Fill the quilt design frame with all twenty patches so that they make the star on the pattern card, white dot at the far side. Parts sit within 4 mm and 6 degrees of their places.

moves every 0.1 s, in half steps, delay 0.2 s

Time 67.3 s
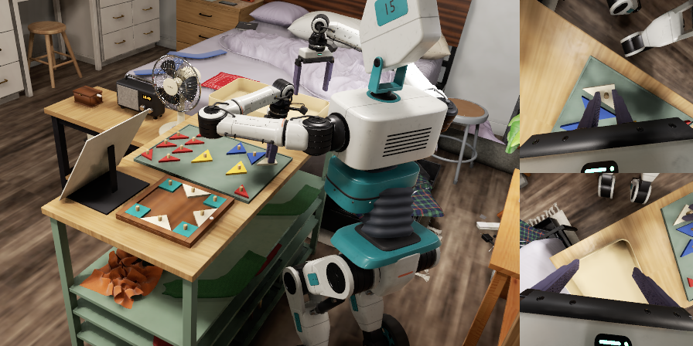C532 R567684710500600500412500453128e637635690 L529722636493600498522500402027e481664585

hold
L500498500
L500488500
L498474499
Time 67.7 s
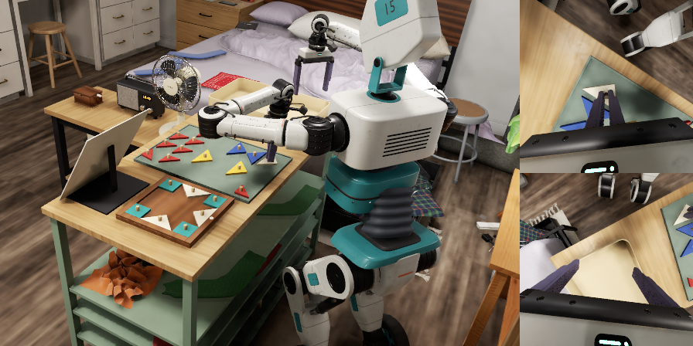C532 R567684710500600500412500453128e637635690 L529722636493600498522500402010e481664585

L491462492e494478487
L476458481e489472468
L453464465
L432472447500498500500
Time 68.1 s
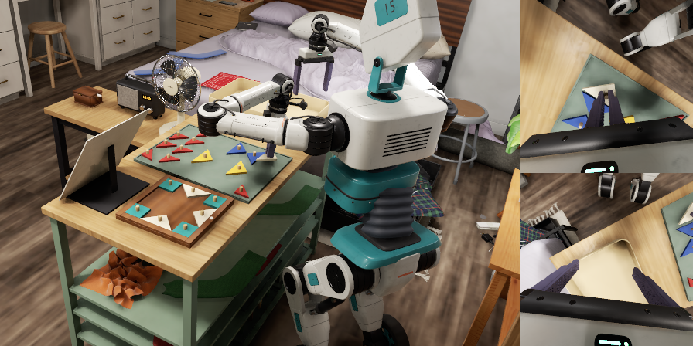C532 R567684710500600500412500453128e637635690 L528716635493600498522500402010e480661584

L413482431
L402490422499496502500
L397496419499496502500
L394498420499496502500
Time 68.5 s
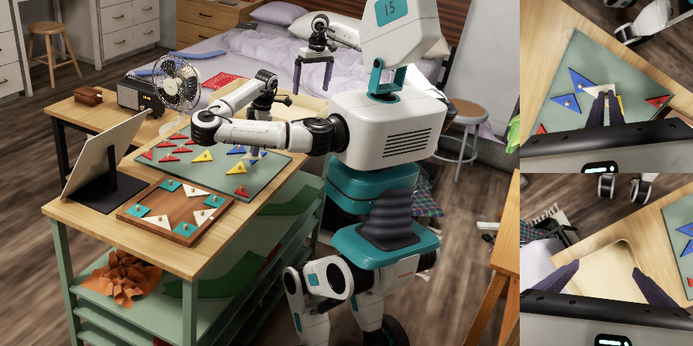C532 R567684710500600500412500453128e637636690 L512710622494600499523501403010e478658563

L394500420499496502500
L397500419497496501500
L395500418497496501500
L394500420499494502500
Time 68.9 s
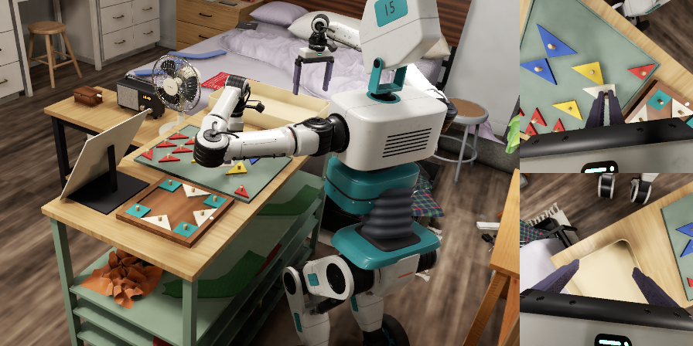C532 R567684710500600500412500453128e637636690 L489710604494600499526500403010e484658534

L394500420
L394502420499496502500
L396506421499496502500e523500470
L398512422499496502500e514504481
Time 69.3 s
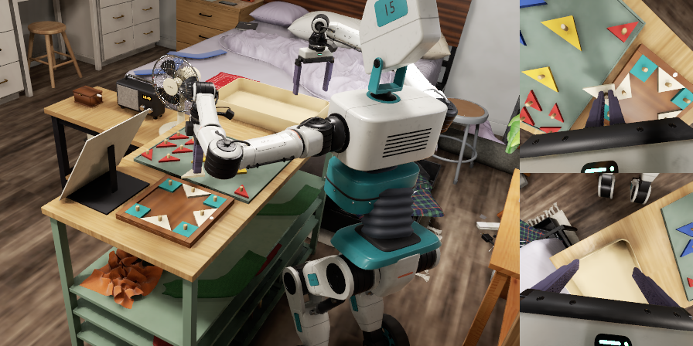C532 R567684710500600500412500453128e637636690 L466710586494600498529500404010e493656518

L407514430499496502500e509500489
L421514441498496503500e501498498
L445512460498496503500
L465510477
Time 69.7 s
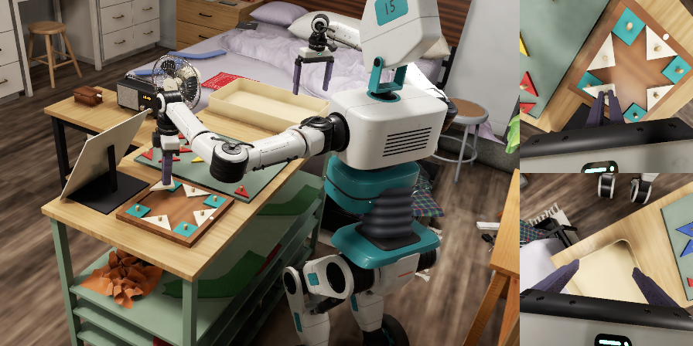C532 R567684710500600500412500453128e637635690 L446712569495600498532500405010e497655513

L485506491
L496502500
hold
hold
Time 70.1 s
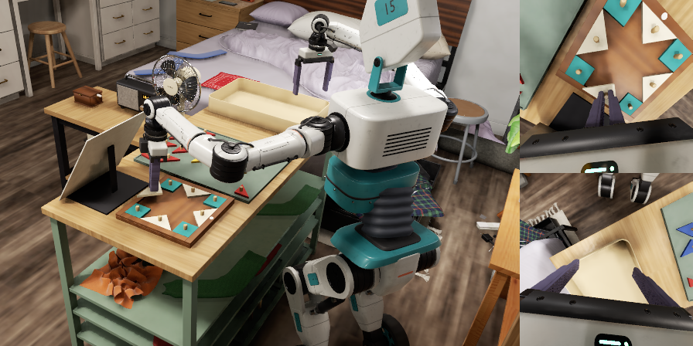C532 R567684710500600500412500453128e637635690 L439714564494600498533500406010e497655513

hold
hold
L500516500
L500530500
L500530500
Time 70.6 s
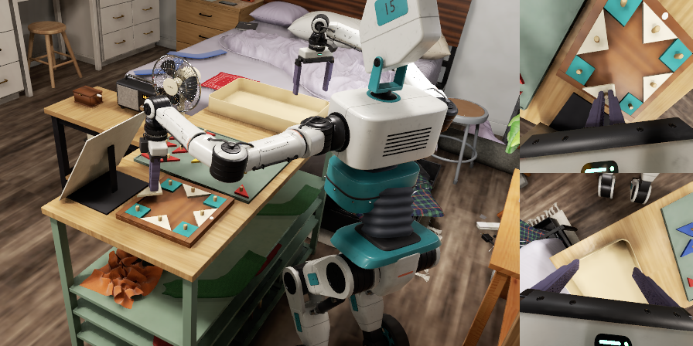C532 R567684710500600500412500453128e637635690 L439714564493600498533500406010e497655514

L500522500
L497512501
L495506501500500500517
L496502502
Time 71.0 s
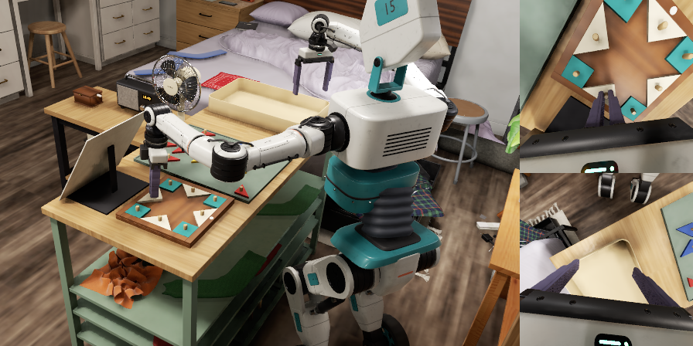C532 R567684710500600500412500453128e637635690 L439720564493600497533500406010e497655513

hold
hold
L500498500
L500484500
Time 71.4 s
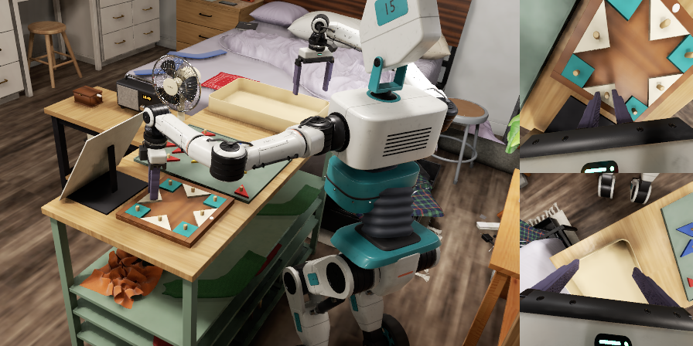C532 R567684710500600500412500453128e637635690 L438721565493600497533500406027e496655514

L502470501
L507464511
L515464525
L529474548
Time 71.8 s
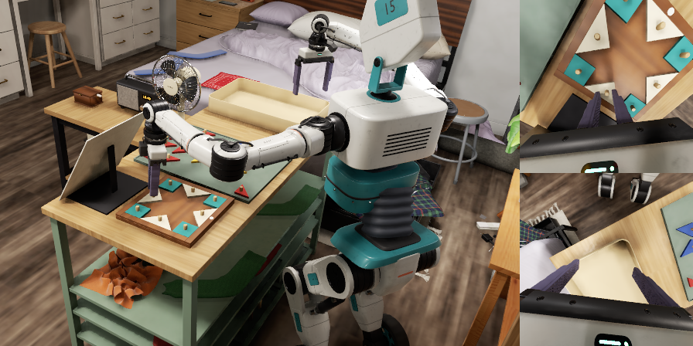C532 R567684710500600500412500453128e637635690 L439716565493600497533500406027e496655514

L539488570
L541496595500498500500
L538498612
L521500620501498498500
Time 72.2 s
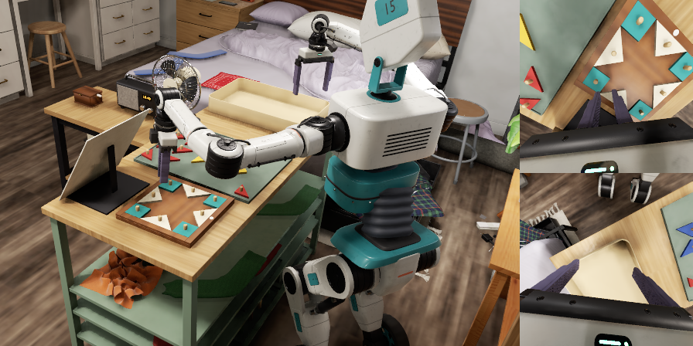C532 R567684710500600500412500453128e637635690 L445712578493600497534500406027e494655517

L501502622501496498500
L474502617
Re500502500 L450502610500498500500e466506618
L428506599502498501500
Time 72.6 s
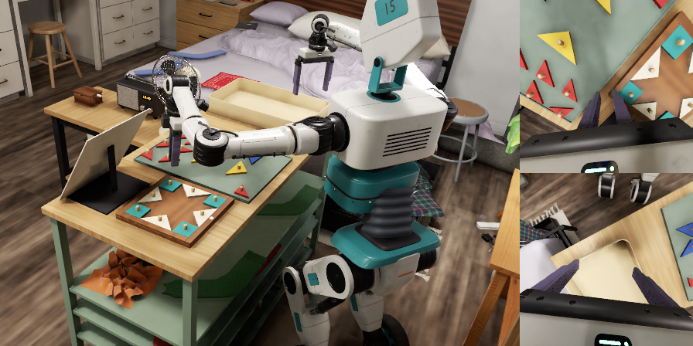C532 R567684710500600500412500453128e637635690 L448712604494600497536500407027e483658535

L412512587502498504500
L413518567501498503500
L421516550501498503500
L439512531
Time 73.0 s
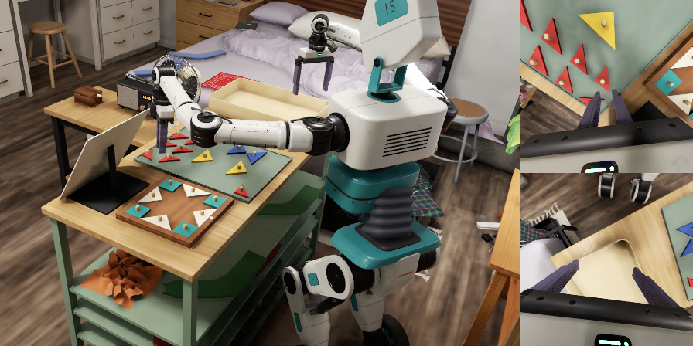C532 R567684710500600500412500453128e637635690 L432714624495600497538499407027e478659562

L459510517
L475506506
hold
L496500500
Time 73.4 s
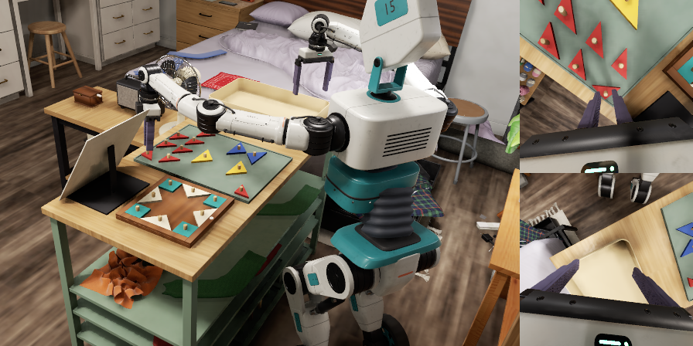C532 R567684710500600500412500453128e637635690 L421716631495600497538499408027e480658582

hold
L500502500
L500516500
L499532497
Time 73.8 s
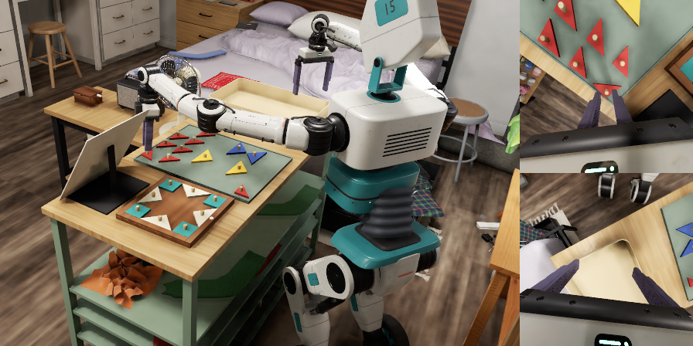C532 R567684710500600500412500453128e637635690 L421717631494600497538500408027e480658582

L499530497
L498516499500498500473
L500506500
L500502500500500500500
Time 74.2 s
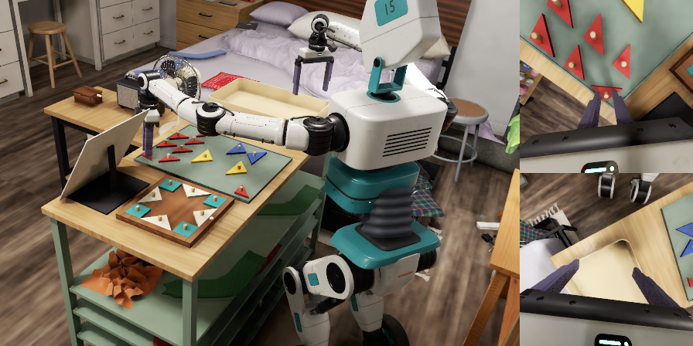C532 R567684710500600500412500453128e637636690 L420722631494600497538500408027e480660581

hold
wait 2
L500500500
L500490500
L502476501
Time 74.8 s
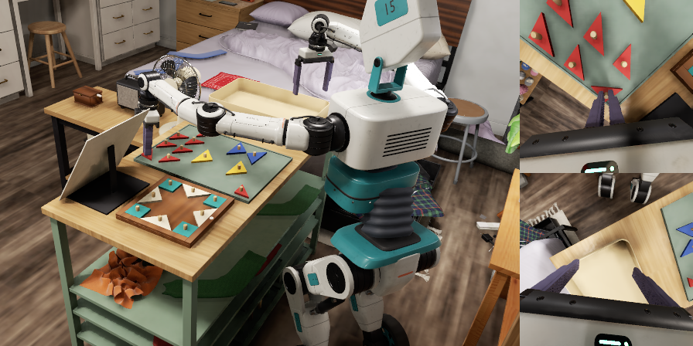C532 R567684710500600500412500453128e637636690 L420722631494600497539500408010e480660582

L512464496
L523458488
L547462472500490500500
L570470461501476498500
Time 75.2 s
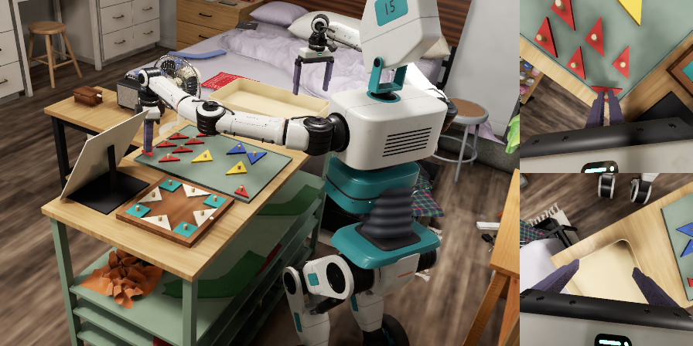C532 R567684710500600500412500453128e637635690 L422718630493600497539500408010e480659580

L591480443499454497500
L602488428500432496500
L603496415500420496500
L598500407500418496500
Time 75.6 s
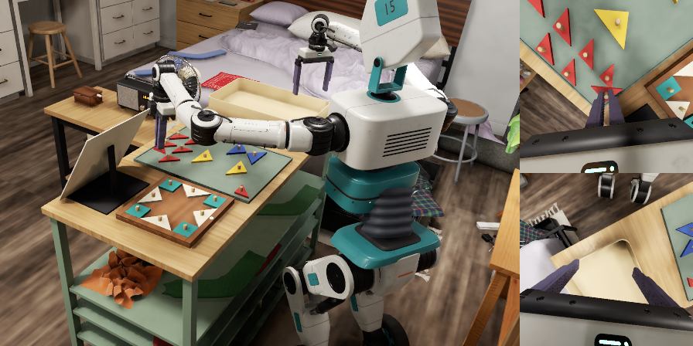C532 R567684710500600500412500453128e637636690 L436711622493600496555501417010e478659561

L591500401500418496500
L583500394499416497500
L574506386498416496500
L564512382500418496500e566488390
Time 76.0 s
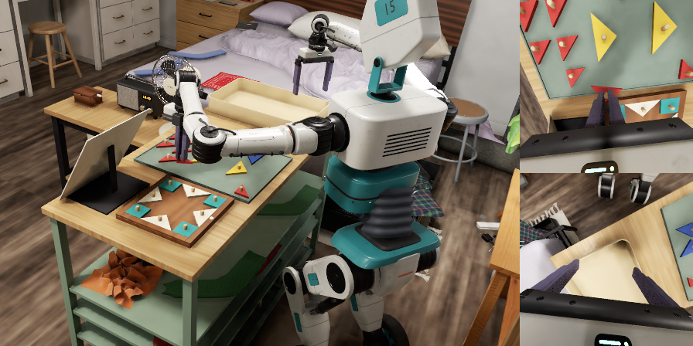C532 R567684710500600500412500453128e637636690 L457710602496600494593502463010e483658536

L550514390500418496500e572496401
L539512404499418497500
L525512428499434497500
L515512453499458497500
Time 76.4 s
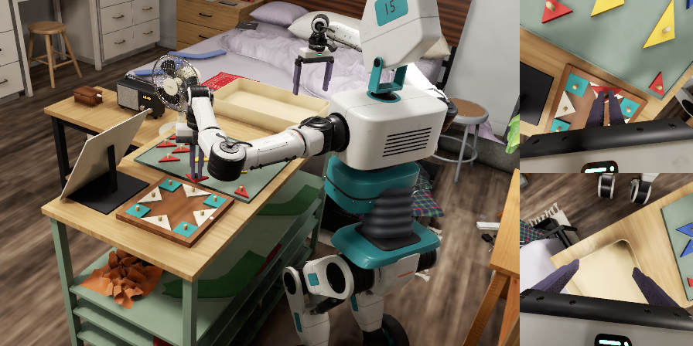C532 R567684710500600500412500453128e637636690 L471712578501600494597501524010e497655513

L506506478500478500500
L501502494
hold
hold
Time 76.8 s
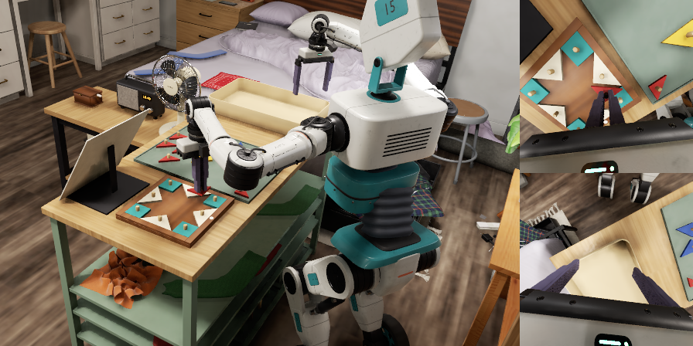C532 R567684710500600500412500453128e637636690 L475714567504600495583500556010e506654504

L499516497498502499500
L500532496498504499500
L499532497
L500522500502502501500
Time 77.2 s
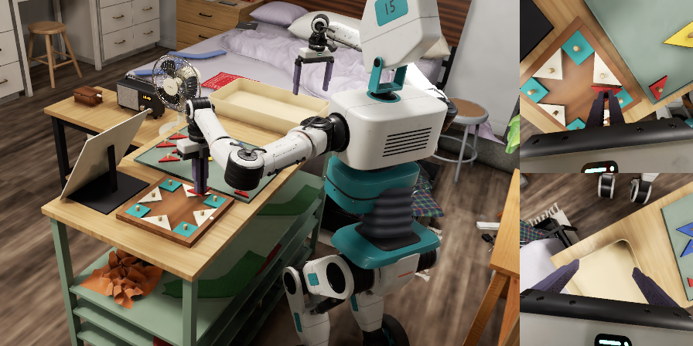C532 R567684710500600500412500453128e637635690 L475715566504600494583500556010e506654504

L502512504
L506506506500500500517
hold
L502500501
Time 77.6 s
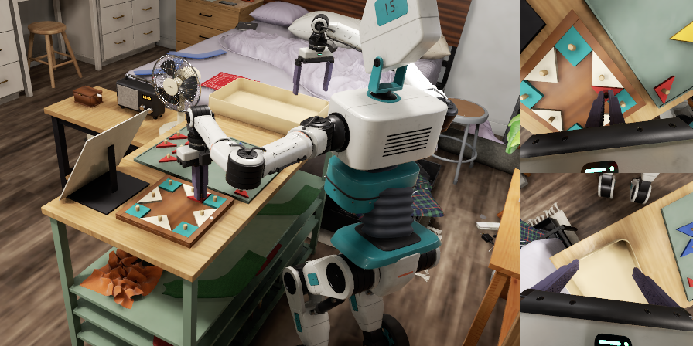C532 R567684710500600500412500453128e637635690 L475721566504600494584500555010e507653504

hold
L500498500
L500484500
L499470502
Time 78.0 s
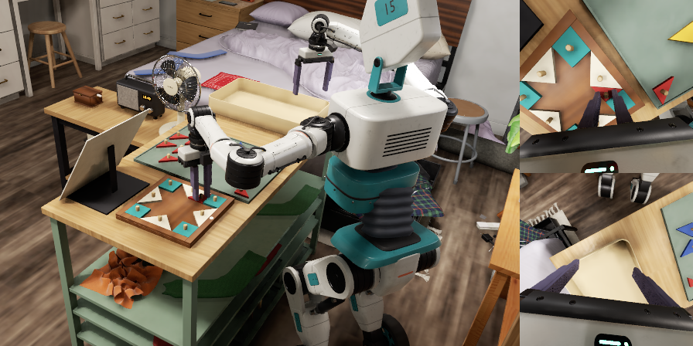C532 R567684710500600500412500453128e637635690 L475721567504600494584500555027e507653504

L495462511e487510511
L491464527
L480476553502498501500
L471488576502494501500
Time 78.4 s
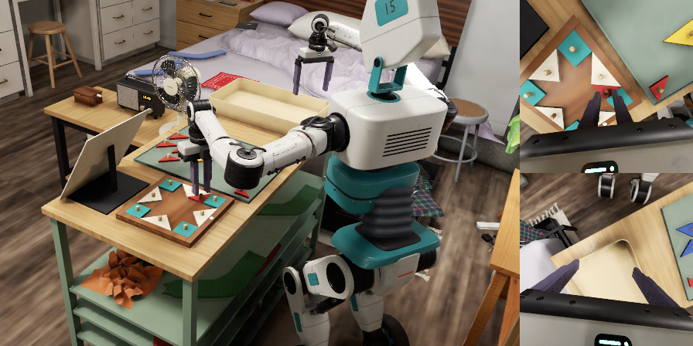C532 R567684710500600500412500453128e637635690 L475715568504600494584500555027e506654505

L461494596502488501500
L454498610503482502500
L451500615504480505500
L450502614506480506500
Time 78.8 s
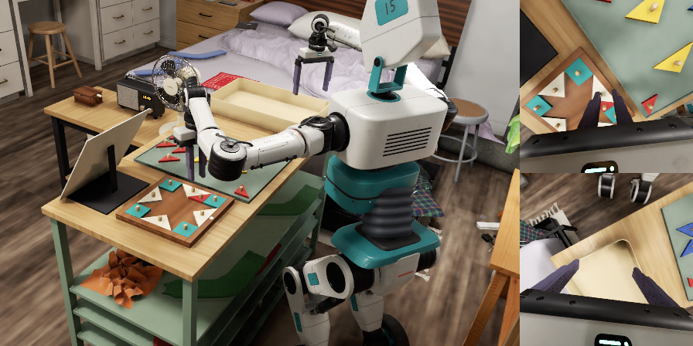C532 R567684710500600500412500453128e637635690 L469712583504600495581500559027e493655517

L445500614506480506500
L443500613506478506500
L442500612505478508500
L440502611505480508500e484502612
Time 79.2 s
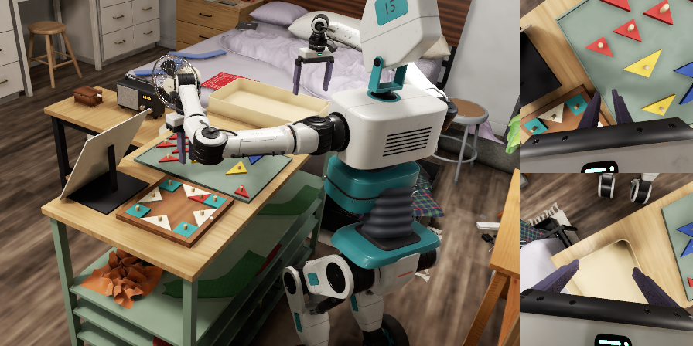C532 R567684710500600500412500453128e637635690 L458712608502600499571500571027e482658540

L438508610505480508500e493494612
L436512606505480508500
L440514595505480508500
L450516579505480508500
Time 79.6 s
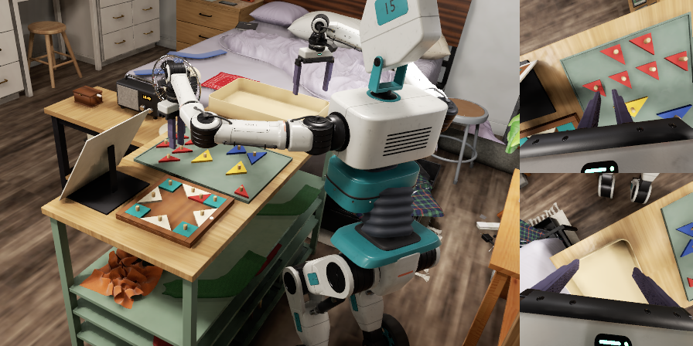C532 R567684710500600500412500453128e637635690 L445712633499600501559500581027e478659566

L462514554502486508500
L475510534501492505500
L485506517502496504500
hold
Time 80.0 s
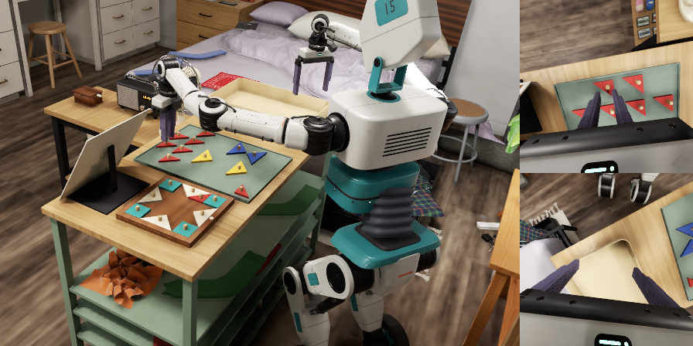C532 R567684710500600500412500453128e637635690 L435716650496600502547500588027e482658588

hold
L498500499
L498502499
L498518499
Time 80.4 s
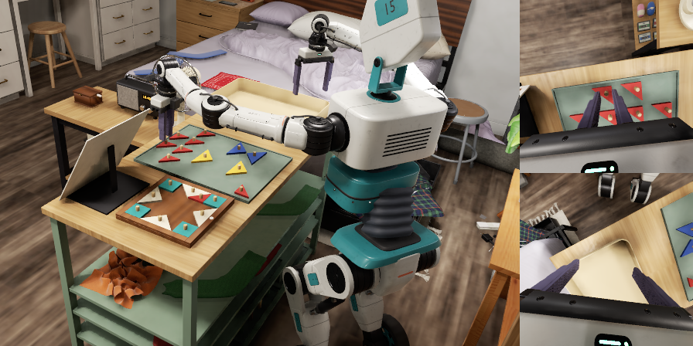C532 R567684710500600500412500453128e637635690 L433716652494600503546500589027e483658591

L501532498
L501528498
L498514499500500500473
hold
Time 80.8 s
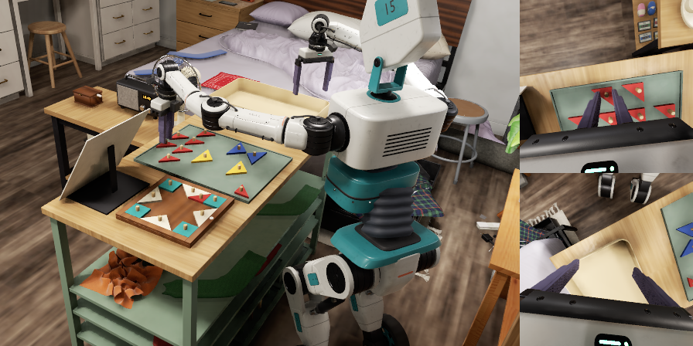C532 R567684710500600500412500453128e637635690 L433720652494600503546500589027e482660590

hold
L500500500
hold
hold
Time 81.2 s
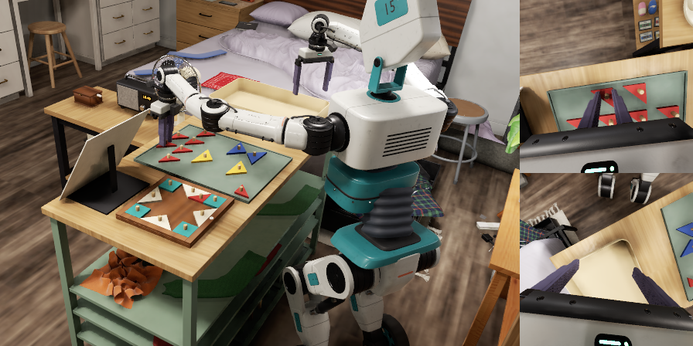C532 R567684710500600500412500453128e637635690 L433722652494600503546500589017e482661590

L500498500
L500488500
L501474498
L507464488
L513458471
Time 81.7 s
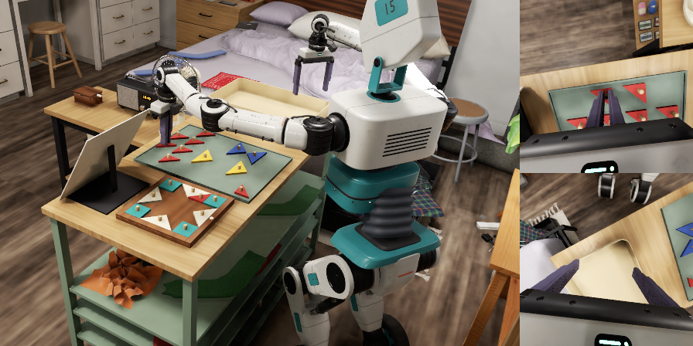C532 R567684710500600500412500453128e637635690 L433721652494600503546500589010e482660590

L525462443
L539470416
L550482395
L556490380499498497500
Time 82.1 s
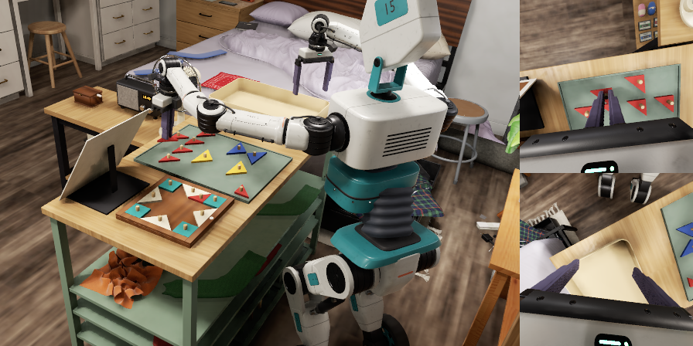C532 R567684710500600500412500453128e637635690 L436713645493600503546500589010e479658580

L560498373
L560500373
L560500373
L560500373499498497500
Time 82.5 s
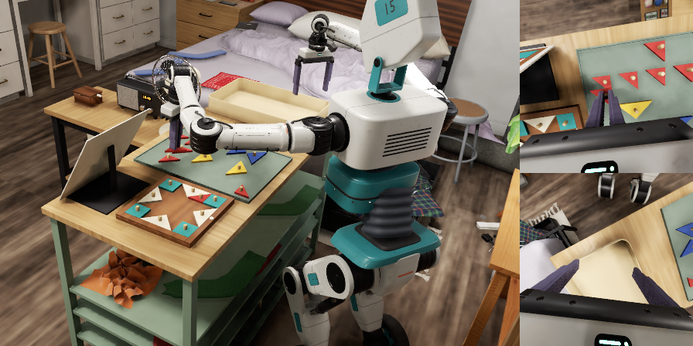C532 R567684710500600500412500453128e637635690 L448710620492600504545500589010e479659549

L560502373e565484381
L559502375e578492386
L558506374e593494393
L558512376e604496402
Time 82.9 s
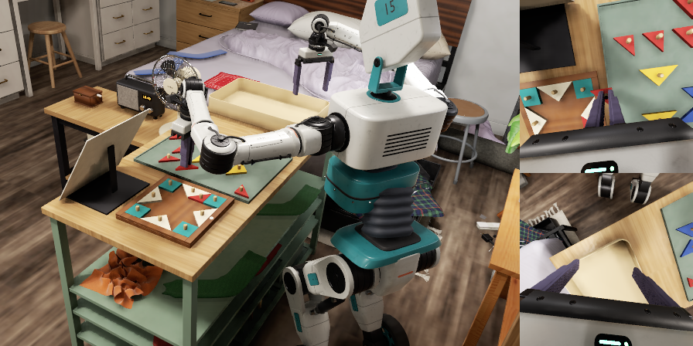C532 R567684710500600500412500453128e637636690 L461710592492600504544500590010e491656520

L554514388498498496500
L545514406
L530512434
L518510459
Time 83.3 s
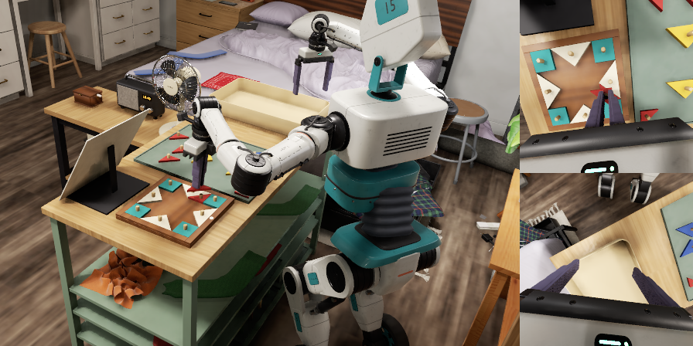C532 R567684709500600500412500453128e637635690 L474712566493600504544500590010e514655499

L507506481500500500500
hold
hold
hold
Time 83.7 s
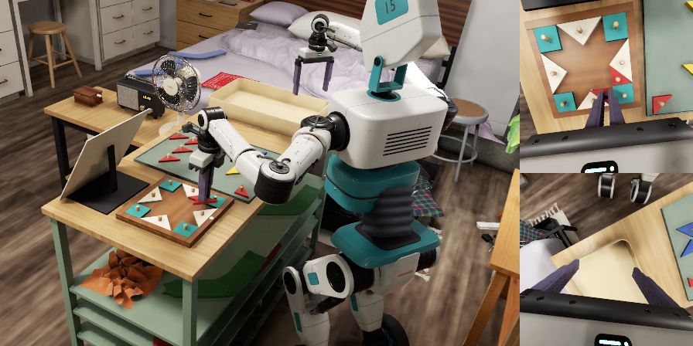C532 R567684710500600500412500453128e637635690 L478714556494600503543500590010e525654493

L500518500e500510500
L499534502
L499532502
L500522500
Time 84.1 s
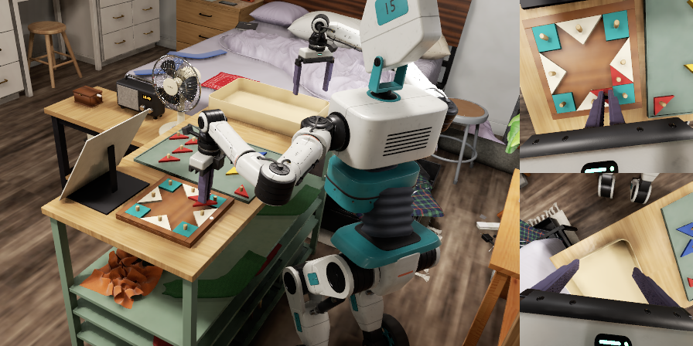C532 R567684710500600500412500453128e637635690 L478717556494600503543500590010e525655493

L504512500
L507504500500500500517
L505502499
hold
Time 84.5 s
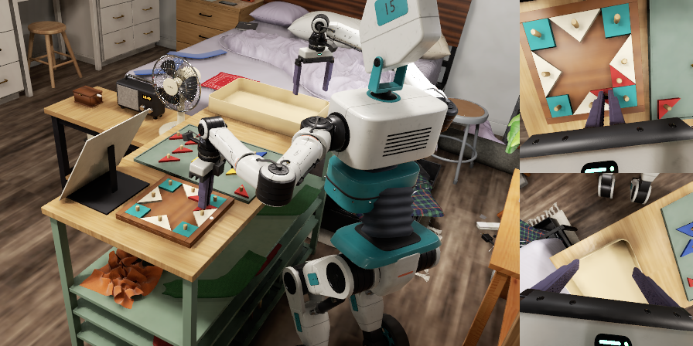C532 R567684710500600500412500453128e637635690 L479721556494600503543500590010e526656492

hold
hold
hold
L500496500
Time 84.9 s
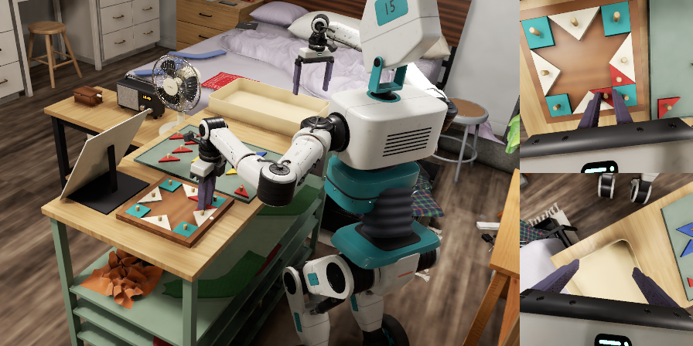C532 R567684710500600500412500453128e637635690 L479721556494600503543500590027e526656492

L500484500
L499470502
L494464513
L490464529
L481474559e436498532
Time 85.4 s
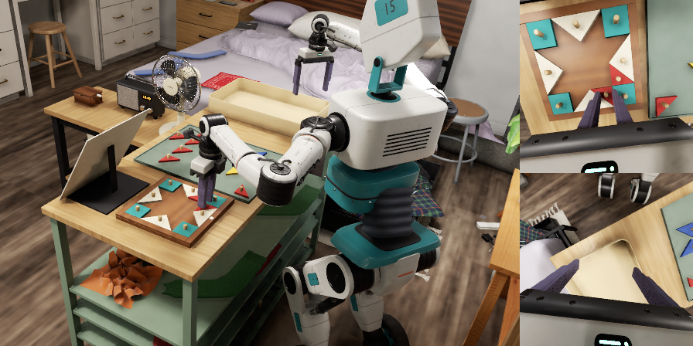C532 R567684710500600500412500453128e637635690 L479718556494600503543500590027e526655492

L472486586500498500500e410502553
L464494609500494500500e393500576
L460498623501492503500e391500595
L459502630501492503500e399510605
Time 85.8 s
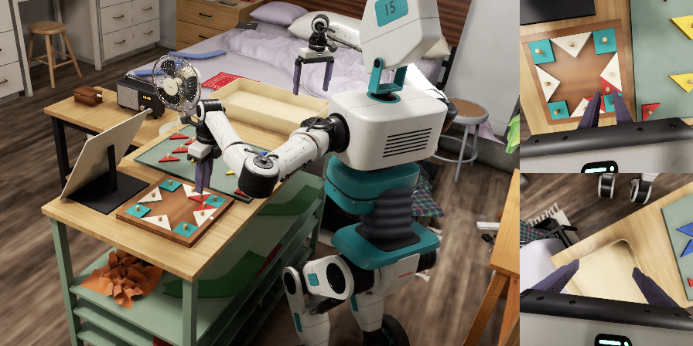C532 R567684710500600500412500453128e637636690 L475712568494600503543500590027e512655500

L458500631502492504500e413514613
L456500630502492504500
L456500630502492504500
L457500628502492504500
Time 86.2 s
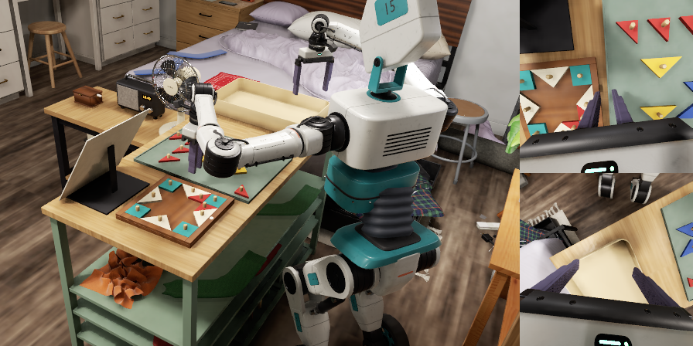C532 R567684710500600500412500453128e637635690 L466712596493600503537500593027e490656523

L456500630502492504500
L456500630502492504500
L456500630502494504500
L455506629502494504500e505494634
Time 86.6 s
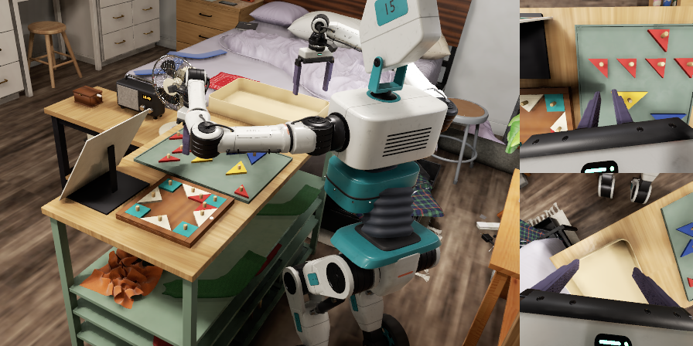C532 R567684710500600500412500453128e637635690 L457712625492600503531500595027e479659551

L454512626501492505500
L458514615501492505500
L464514598503492507500
L471512567503494507500
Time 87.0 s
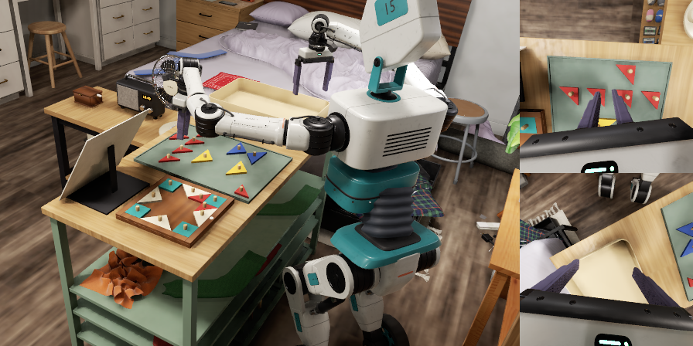C532 R567684710500600500412500453128e637635690 L448713653491600502526500597027e480659582

L482510538
L487504518
L492500505
hold
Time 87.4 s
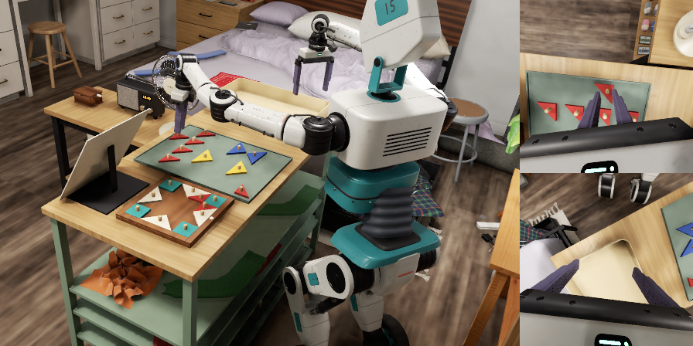C532 R567684710500600500412500453128e637635690 L443716669489599502522500598027e488658603

hold
hold
L498500499500498500500
L500510500
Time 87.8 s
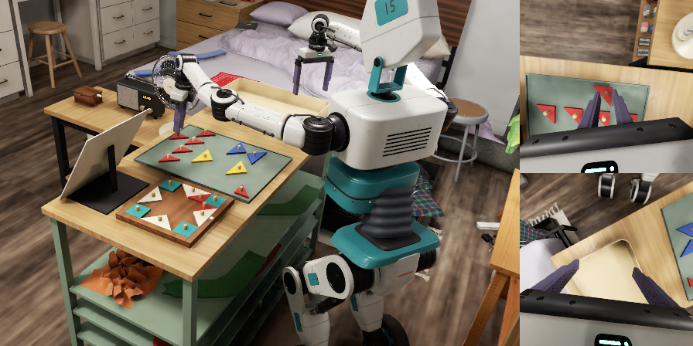C532 R567684710500600500412500453128e637635690 L442716669488599503522500598027e489658603

L500526500
L500532500
L500522500
L500510500500500500473
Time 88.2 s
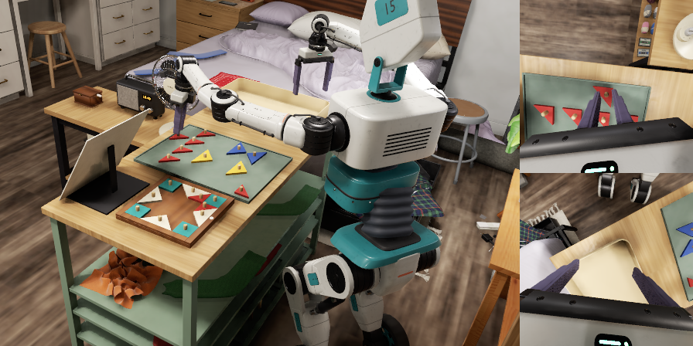C532 R567684710500600500412500453128e637635690 L442719669488599503521500598027e488659603

hold
hold
hold
hold
